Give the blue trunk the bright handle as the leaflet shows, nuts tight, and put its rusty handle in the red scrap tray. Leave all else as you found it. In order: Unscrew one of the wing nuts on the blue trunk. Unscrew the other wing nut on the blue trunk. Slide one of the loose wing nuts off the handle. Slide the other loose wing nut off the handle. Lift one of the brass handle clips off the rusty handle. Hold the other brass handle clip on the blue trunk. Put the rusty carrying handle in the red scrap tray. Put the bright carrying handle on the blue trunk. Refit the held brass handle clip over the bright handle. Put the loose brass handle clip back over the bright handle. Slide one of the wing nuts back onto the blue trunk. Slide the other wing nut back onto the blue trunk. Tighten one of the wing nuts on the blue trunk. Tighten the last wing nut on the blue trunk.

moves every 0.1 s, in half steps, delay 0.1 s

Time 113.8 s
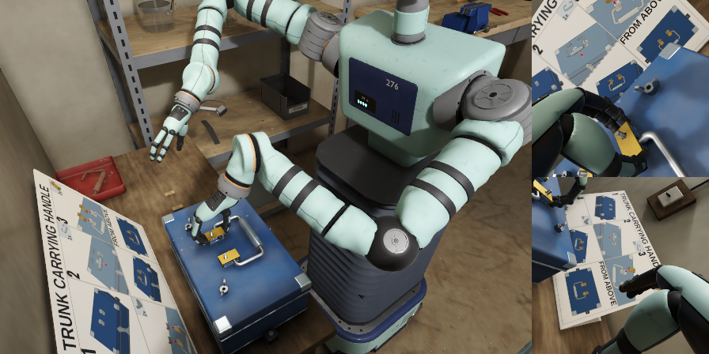C540 R436625422464591478470467411081t513490603i518586605m503589605e470555515 L469640370502600498585499552036t513486604i520437605m505437605e549614342

Lt500502500i500497500m500497500
Lt500503500i500497500m500497500
Lt500506500i500493500m500493500
hold
hold
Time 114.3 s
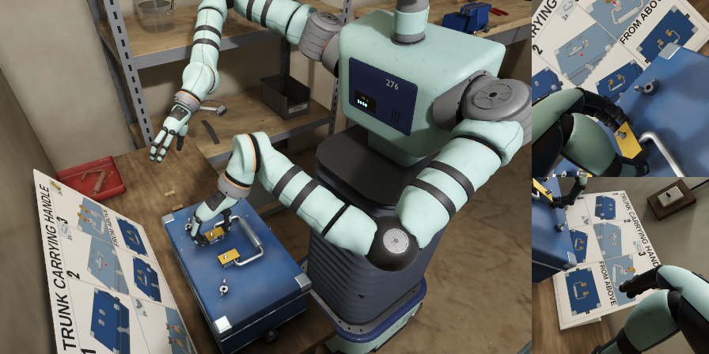C540 R436625422464591478470467410081t513490603i518586605m503589605e470555515 L469640370502600498585499552044t513490605i521433605m505432605e549614342

hold
hold
hold
L503486498
L503468498
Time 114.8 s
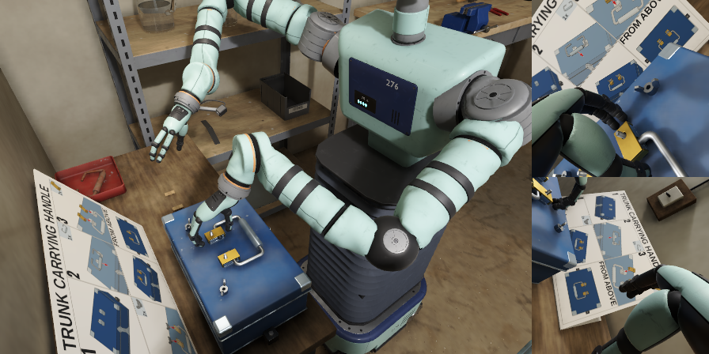C540 R436625422464591478470467410081t513490603i518586605m503589605e470555515 L469640370502600498585499552052t513493604i521429605m505428605e549614342

L499458503500504500500t500493500i499506500m500506500e490476494
L494462506500512500500t500488500i499512500m500511500
L490472506501520502500t500488500i500512500m500512500
L485484506501526502500t500497500i500501500m500501500
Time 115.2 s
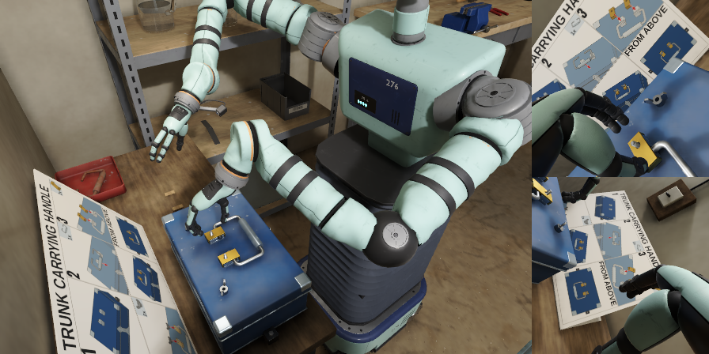C540 R436625422464591478470467411081t513490603i518586605m503589605e470555515 L468633370502600498587499549041t513487605i520434605m505434605e547610341

L483492507501530502500t500493499i500502500m500503499
L484496509501532502500t500497500i500503500m500503500
L484498509503532501500t500499500i500502500m500503500
L482498508503532501500t500495499i500504499m500504499
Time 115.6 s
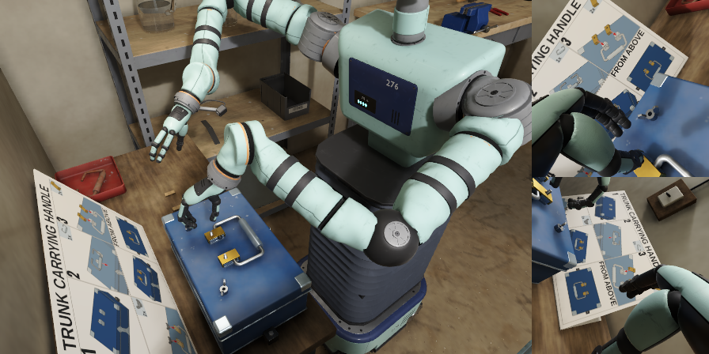C540 R436625422464591478470467410081t513490603i518586605m503589605e470555515 L464632372501600499597499525026t513479604i520441605m505441605e547608341

L479502512501532502500t500499500i500501500m500501500
L476506514501530502500t500496499i500502499m500502499
L473510513501524502500t500501500i500499500m500500501
L473516513501518502500t500502500i500500501
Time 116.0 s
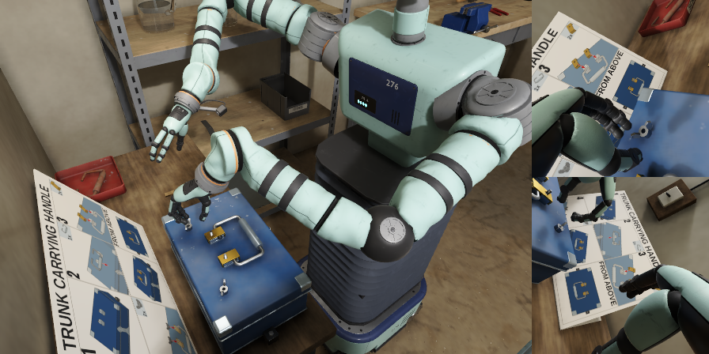C540 R436625422464591478470467410081t513490603i518586605m503589605e470555515 L458633375501600499600499502021t513477604i520443605m505443605e545607342

L481514511501510502500
L492504507501504502500
hold
hold
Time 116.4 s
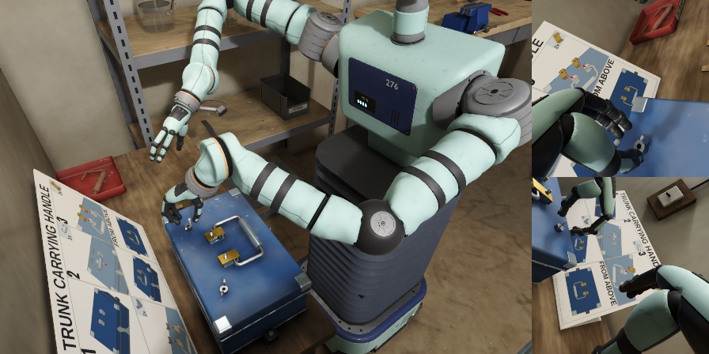C540 R436625422464591478470467411081t513490603i518586605m503589605e470555515 L454636377500600500600500495023t513479604i520443606m505442606e543607345

hold
L504508500
L504518500
L503520498500498500500
L503518498
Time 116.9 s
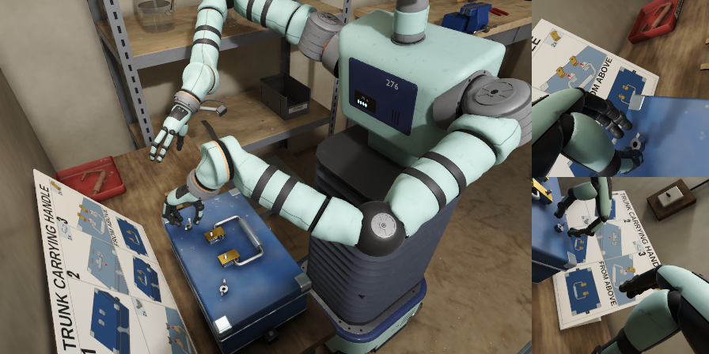C540 R436625422464591478470467411081t513490603i518586605m503589605e470555515 L454638377500600500600500495024t513479604i520443606m505442606e544608346

L504510500
hold
hold
Lt500499501i500505500m500504500
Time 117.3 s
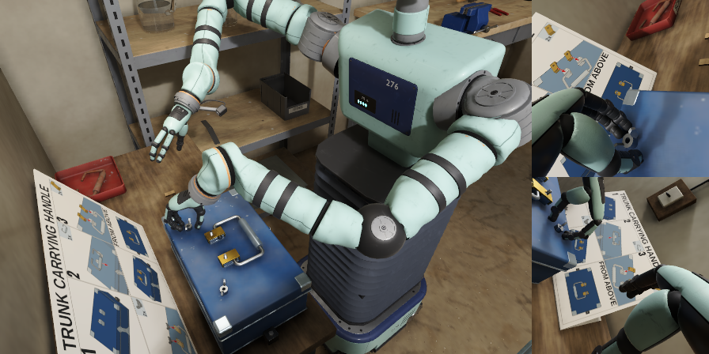C540 R436625422464591478470467410081t513490603i518586605m503589605e470555515 L454641377500600500600500496024t513479604i520443606m505442606e544610346

Lt500497501i500507500m500506500
Lt500496500i500507499m500506499
Lt500495500i500507500m500506500
Lt500495500i500506500m500505500
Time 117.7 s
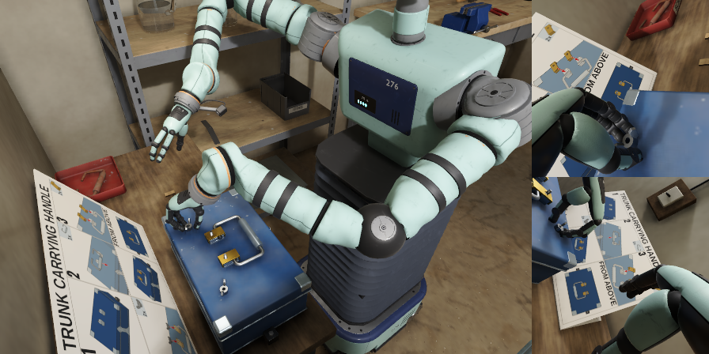C540 R436625422464591478470467411081t513490603i518586605m503589605e470555515 L454641377500600500600500496016t513477605i520449606m505448605e544610346

Lt500495500i500506500m500505500
Lt499500500
Lt500495498i499503498m500502498
L502496499t501491497i499504498m500503498
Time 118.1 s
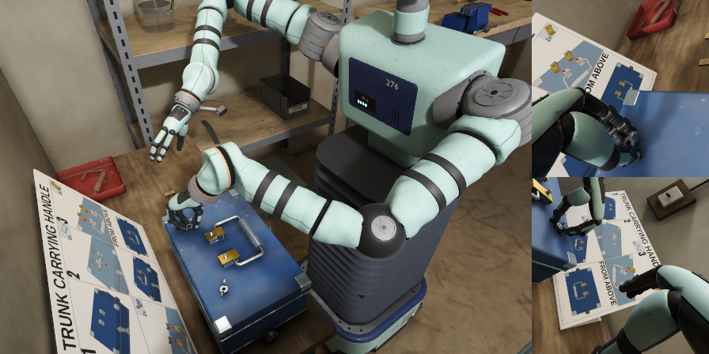C540 R436625422464591478470467411081t513490603i518586605m503589605e470555515 L454641377500600500600500496009t513475605i521454606m505452606e544610346

L502486499
L504474500m500504499
L506466499i499504499
L511462496
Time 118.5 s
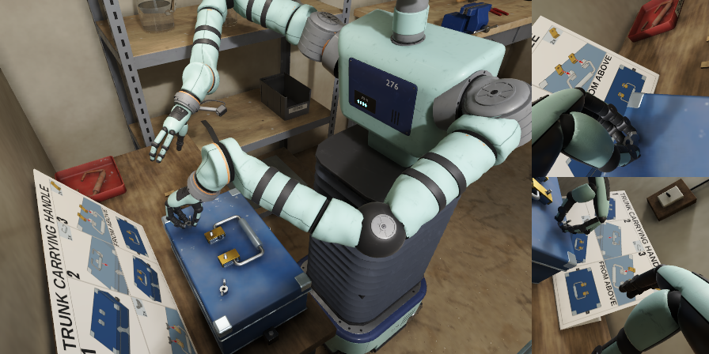C540 R436625422464591478470467410081t513490603i518586605m503589605e470555515 L454638377500600500600500496007t513473604i521454606m505452606e544609345

L525472488500494500500
L539484479500490500500
L547492473500490500500
L550498471500490500500
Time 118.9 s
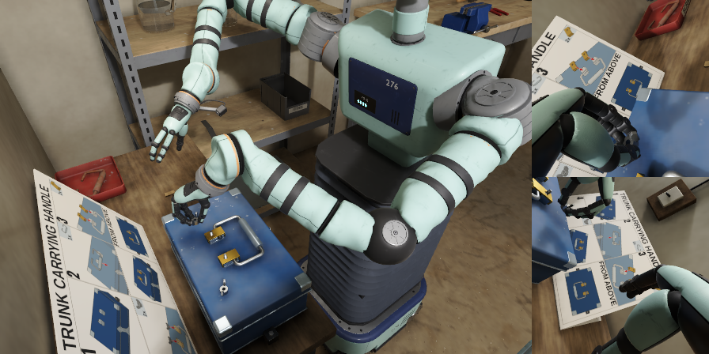C540 R436625422464591478470467411081t513490603i518586605m503589605e470555515 L460633374500600500600500501007t513473604i521454606m505452606e546608341

L542500477500490500500
L530500485
L517500493
L508498498502498499500
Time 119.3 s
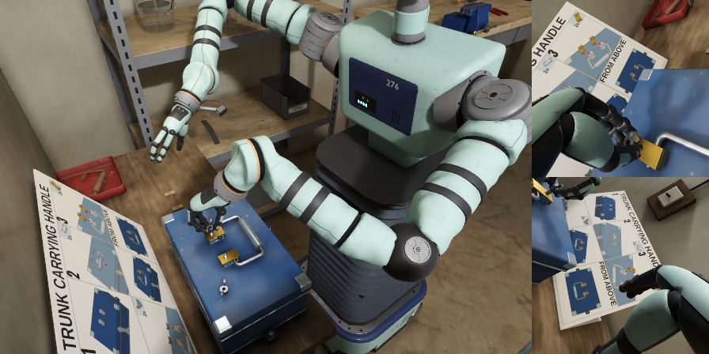C540 R437625422464591478470467410081t513490603i518586605m503589605e470555515 L468634369499600500600501506007t513473604i521454606m505452606e553610335

hold
L502496499
hold
L500498500
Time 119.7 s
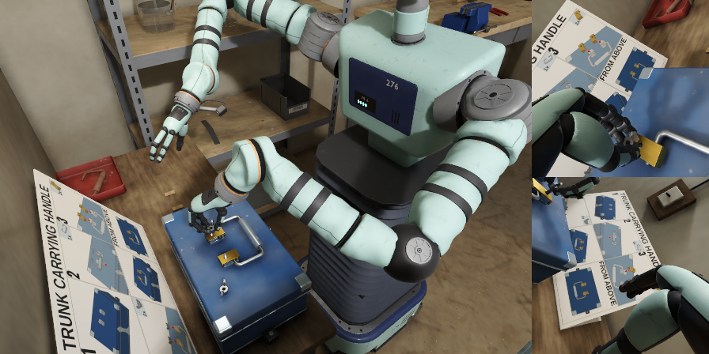C540 R436625422464591478470467411081t513490603i518586605m503589605e470555515 L468634369500600500600500507007t513473604i521454606m505452606e554611335

hold
L500500500
L500502500
L502504499
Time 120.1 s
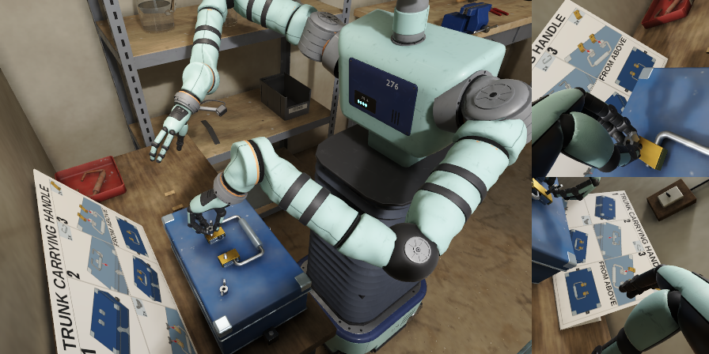C540 R436625422464591478470467410081t513490603i518586605m503589605e470555515 L467634369500600500600500507007t513473604i521454606m505452606e553611335

L503504498
L504502500
L503502501
Lt502492498m500504498
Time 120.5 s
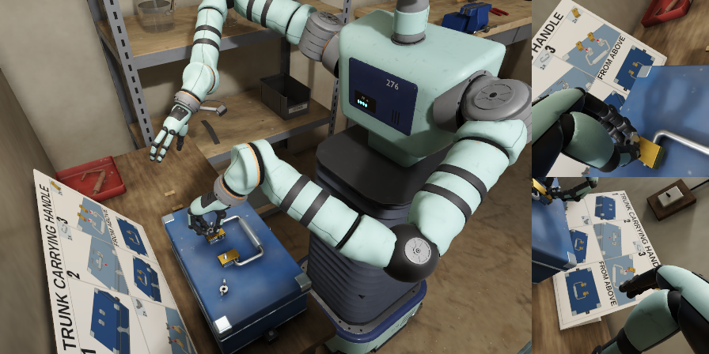C540 R437625422464591478470467411081t513490603i518586605m503589605e470555515 L467636369500600500600500507007t513473604i521454606m505453606e554611336

hold
L502498499
hold
Lt501494499i499503499m500502499
Lt500498500i500501500m500501500
Lt500501500i500499500m500499500
Li500498500m500499500
Lt500501500i500498500m500498500
Lt500502500i500497500m500497500
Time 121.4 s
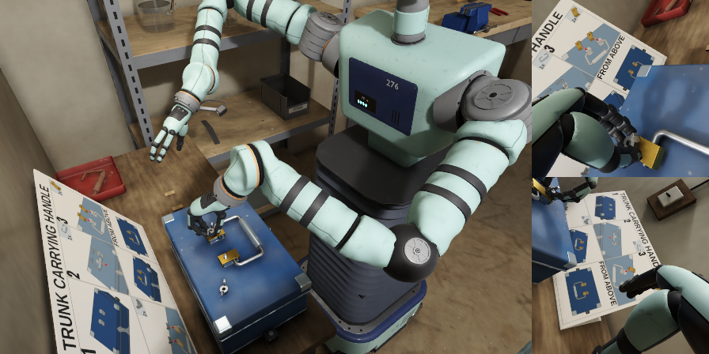C540 R436625422464591478470467410081t513490603i518586605m503589605e470555515 L467636369500600500600500507010t513476605i521453606m506452605e554612336

Lt500506500i500493500m500492500
Lt500507500i500490500m500492500
Lt500503500
Lt500499500
